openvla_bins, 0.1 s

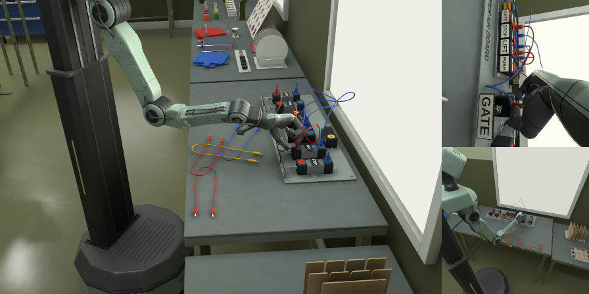R 286 -5 1650, 62 78 -6, 69 -51 51, 5, tips 20 40 128, 24 75 130, 8 52 89, -13 49 81. Base. Camera 906, -4 -86 -51

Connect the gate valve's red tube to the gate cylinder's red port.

128 127 127 127 128 127 19 129 127 128 128 128 128 128 128 128 128 128 127 128 128 128
